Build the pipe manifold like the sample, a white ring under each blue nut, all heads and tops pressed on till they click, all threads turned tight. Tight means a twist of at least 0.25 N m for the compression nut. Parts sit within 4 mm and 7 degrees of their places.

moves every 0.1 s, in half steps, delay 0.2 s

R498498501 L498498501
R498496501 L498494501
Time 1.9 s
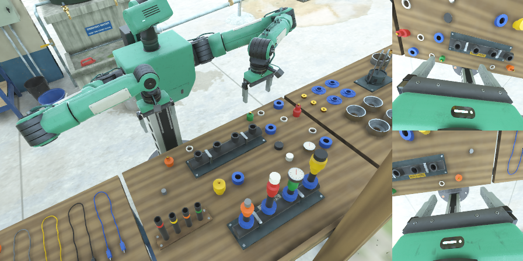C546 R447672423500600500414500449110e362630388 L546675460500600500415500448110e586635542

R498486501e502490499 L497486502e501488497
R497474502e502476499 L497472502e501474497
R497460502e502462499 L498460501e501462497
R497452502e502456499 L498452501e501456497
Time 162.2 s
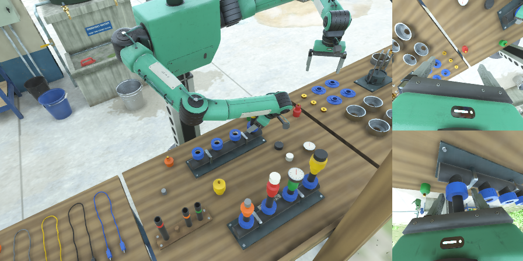C546 R543724463453584528449500414062e480656425 L620669485500600500404500530108e619610578

R497498502500500500485
hold
hold
hold
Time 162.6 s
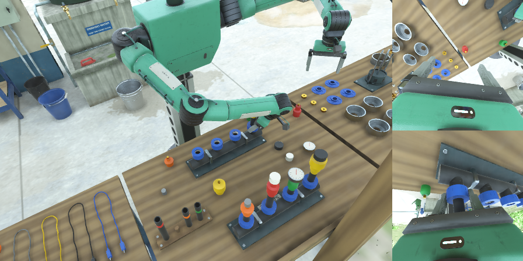C546 R543724464453584528449501414052e480657426 L620669485500600500404500530108e619610578

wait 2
R496498498498510501500
R497498499500520500500
R497498499500528500500
R497498499500534500500
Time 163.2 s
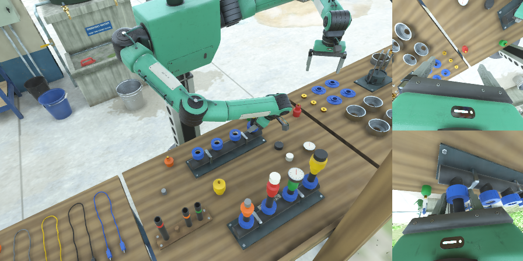C546 R543724464454584530445501416052e480657425 L620669485500600500404500530108e619610578

R497498499500538500500
R497498499500538500500
R497498499500538500500
R497498499500538500500
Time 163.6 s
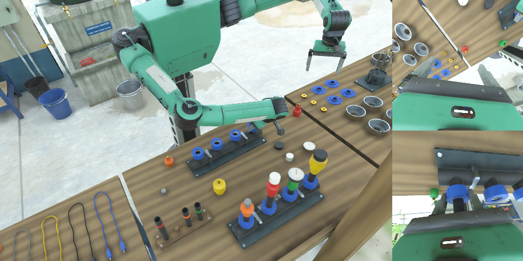C546 R543724464463584541426500432052e475659422 L620669485500600500404500530108e619610578

R497498499500538500500
R497498499499538498500
R497500499499538498500
R497500499499536498500
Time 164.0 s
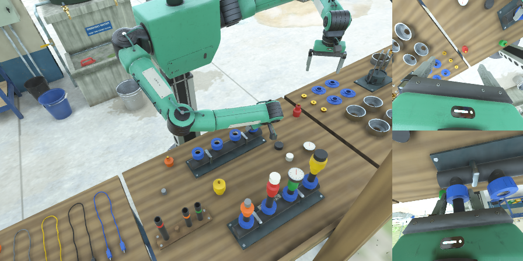C546 R543724464473583548412500452052e468662418 L620669485500600500404500530108e619610578

R497500499499534498500
R497500499499530498500
R496500501499524498500
R496498501499522498500
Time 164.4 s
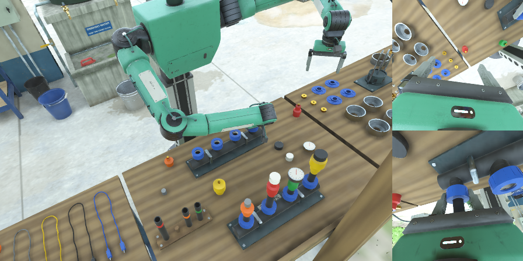C546 R544724464488584554402500479052e461664414 L620669485500600500404500530108e619610578

R496500501501520497500
R496500501501518497500
hold
R496498498500510500500
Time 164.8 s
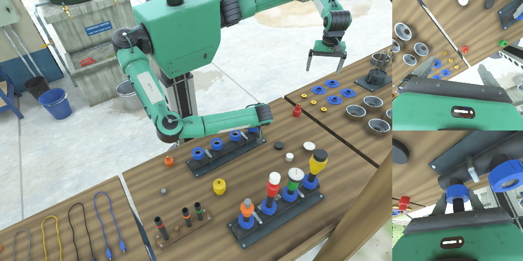C546 R544724464494584554401500490052e457665413 L620669485500600500404500530108e619610578

hold
hold
R496498501500500500500
hold
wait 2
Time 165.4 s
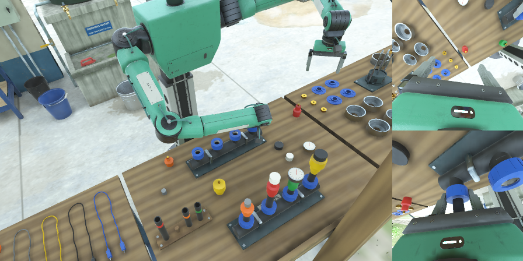C546 R544724464496584554400500492052e456665412 L620669485500600500404500530108e619610578

R497498502
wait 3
R496498501500500500516
hold
R498498501
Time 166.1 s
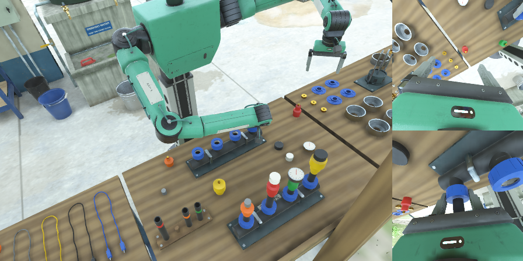C546 R544724464495584554400500492052e456665413 L620669485500600500404500530108e619611578

hold
hold
hold
R496478501500506500500
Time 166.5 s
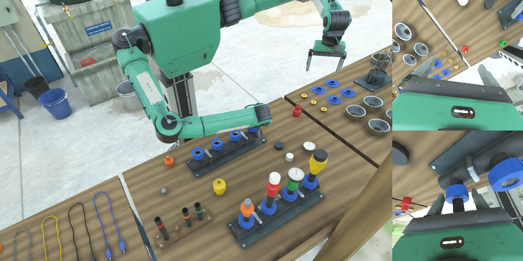C546 R544724464495584554400500492068e456665413 L620669485500600500404500530108e619611578

R494452499
R496420498
R497396499
R495388496499502498500
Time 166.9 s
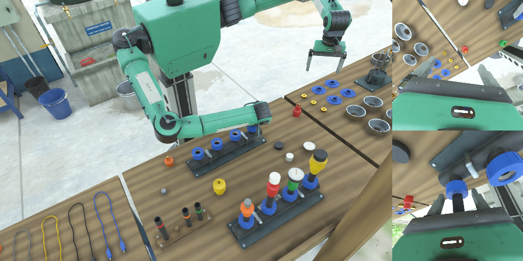C546 R544720464497584555400500494068e455663411 L620669485500600500404500530108e619611578

R489396488497506499497
R472422463494508502500
R456450433491510501496
R440480410488514501500
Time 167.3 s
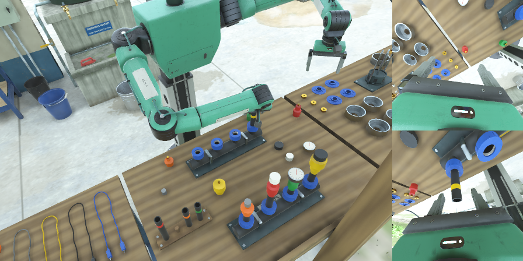C546 R543701463498584554400500495067e454653406 L620669485500600500404500530108e619611578

R432502398486518500496
R428516392484520501500
R430520391484520501496
R431522392482522502500
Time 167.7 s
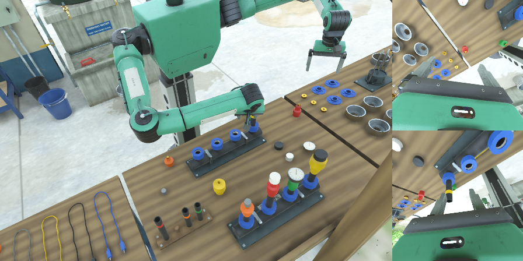C546 R532693445503589546400500507057e440647399 L620669485500600500404500530108e619611578

R429520393481522504495
R428520392479524505500
R428520392480524506497
R428520392480522506500
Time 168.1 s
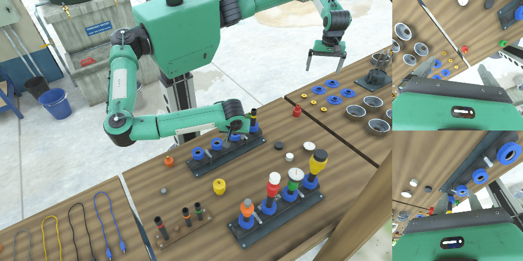C546 R518697421508594533403500523048e421644395 L620669485500600500404500530108e619611579

R428520392481522508500
R427520390481522508500
R425520391481522508500e455484502
R426520393484520509500
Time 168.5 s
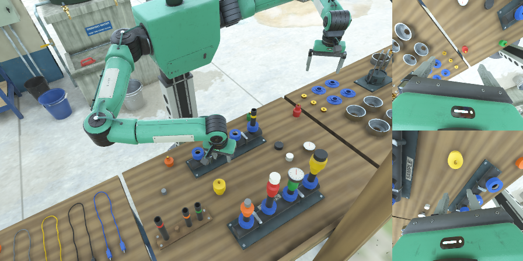C546 R505702401508598520407500537045e406641394 L620669485500600500404500530108e619611579

R427518395486518507500
R432522401487516506500
R439524411490514507500
R456530440493508505500
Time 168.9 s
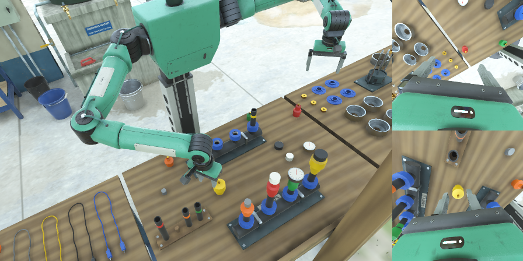C546 R490706378504600507414500551045e397639395 L620669485500600500404500530108e619611579

R476530468495504503500
R490520490
hold
hold
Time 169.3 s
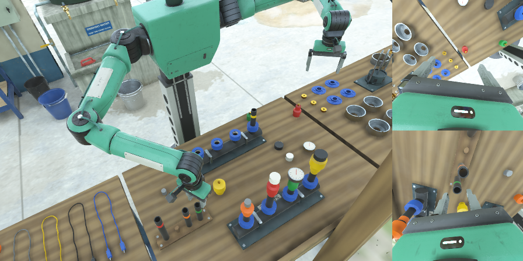C546 R479713361500600501419499558045e394640396 L620669485500600500404500530108e619611579

hold
hold
hold
R499516503
R501536504
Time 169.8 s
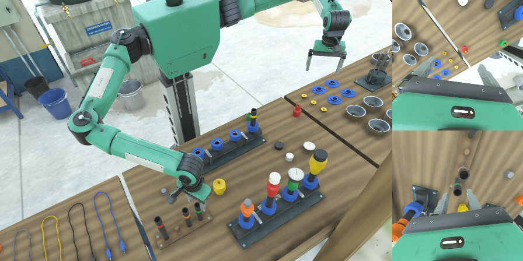C546 R479714361499600500419499558045e394640396 L620669485500600500404500530108e619611579

R501546504
R499540503
R498524501
hold
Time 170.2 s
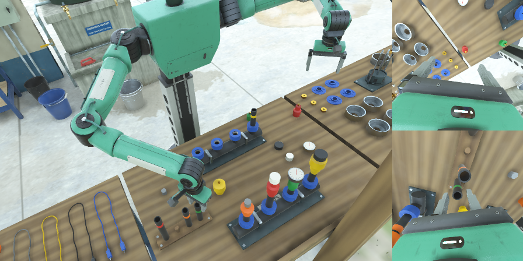C546 R479721361499600500419499558045e396643396 L620669485500600500404500530108e619611579

R498498501
R498498501499500498474
hold
hold
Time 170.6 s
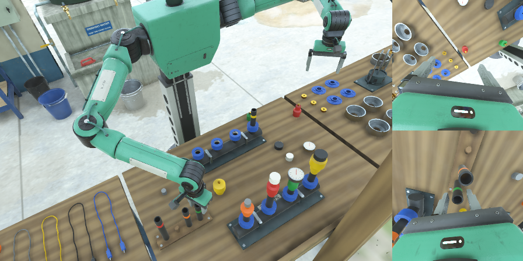C546 R479724361499600500419499558045e396645396 L620669485500600500404500530108e619611579

hold
hold
R498498501500500500494
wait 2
R497478502
R498456504
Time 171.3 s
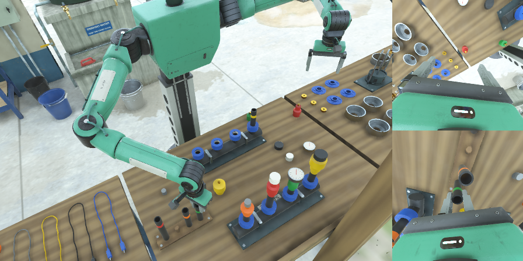C546 R479724361500600500419500558024e396645396 L620669485500600500404500530108e619611579

R500434507500496500500
R504428517501490502500 L497498502
R521432544500478500500
R535446575500466500500
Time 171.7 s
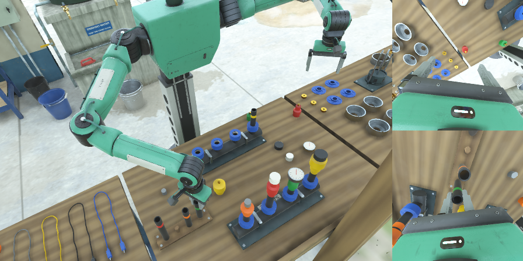C546 R479716362500600500418500557024e394641396 L620669485500600500404500530108e619611579

R546460599500456500500e520482494
R552470610503448501500e533484492
R553476612503442501500
R553476612501440502500
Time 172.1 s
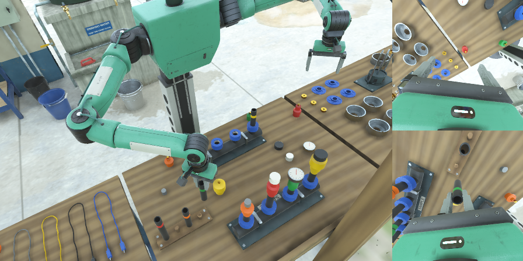C546 R485705373500600499409500541024e396636395 L620669485500600500404500530108e619611579

R552474610500438500500
R550476611500436500500
R552476610503436501500
R552476610503438501500
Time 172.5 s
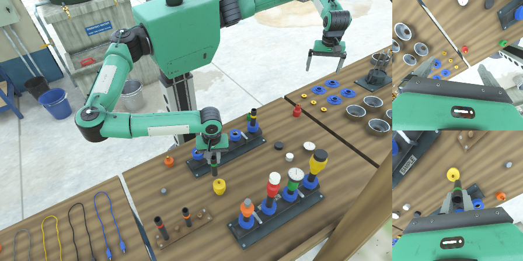C546 R496699396500600499400500500024e405634393 L620669485500600500404500530108e619611579

R552476610500440500500
R552476610500442500500
R550474611500446500500
R549476607500452500500
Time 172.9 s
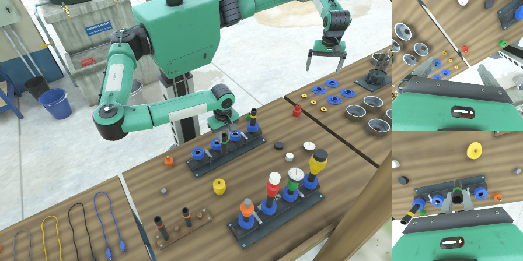C546 R508695419500600500411500454024e421633393 L620669485500600500404500530108e619611579

R543486594500462500500
R532500575502474499500
R516518545502484499500
R505530518
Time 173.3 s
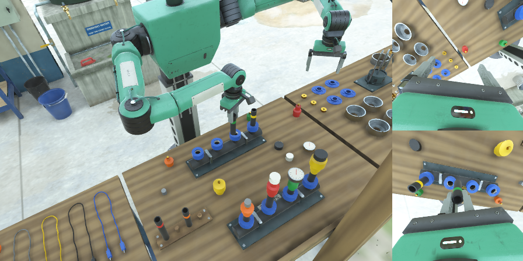C546 R520690445500600499437499423024e441632396 L620669485500600500404500530108e619611579

R499522503500498500500
hold
hold
hold
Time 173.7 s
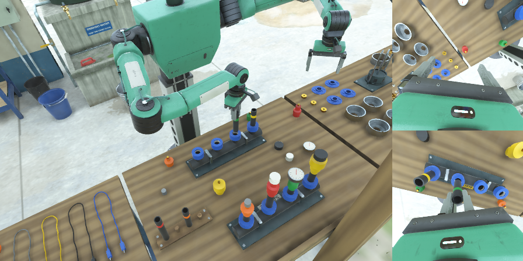C546 R523694450500600500443500418024e446635398 L620669485500600500404500530108e619611578

R494512502
R492526503
R492532503
R496524501
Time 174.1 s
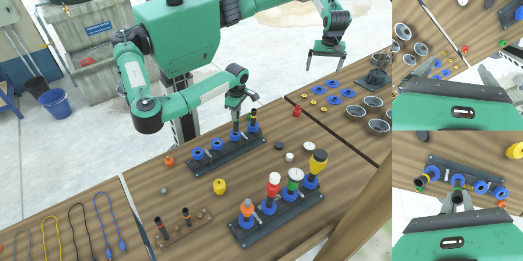C546 R523695451500600500443500418024e446635398 L620669486500600500404500530108e619611579

R497514502
hold
hold
hold
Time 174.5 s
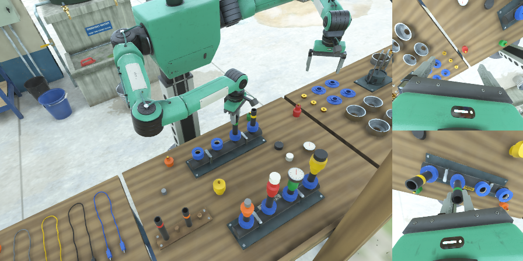C546 R522701451500600500443500418024e445638399 L620669485500600500404500530108e619611578

R497512499
R497526499
R496532501
R497530502
